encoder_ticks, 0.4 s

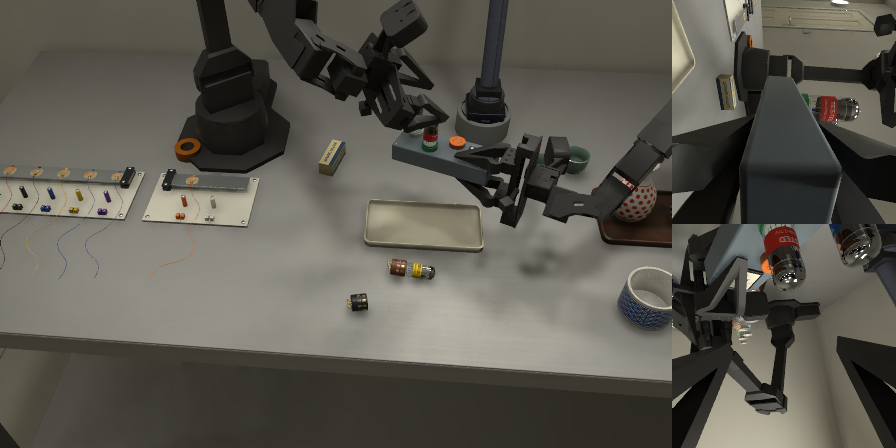R joints 37 -4 111 64 69 -90, 251 -112 241, -33 80 -50, -94 -31 13, 66. L joints 51 36 96 109 70 133, 261 -62 133, -40 -92 -1, -2 0 100, 32. Camera 1031 -169 786, -69 -8 -72, -10 100 -2
2469,1999,3315,2771,2837,1025,66,2624,2457,3145,3285,2844,3565,32

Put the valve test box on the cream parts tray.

2504,1960,3318,2582,2763,1204,66,2676,2395,3238,3451,2674,3506,28
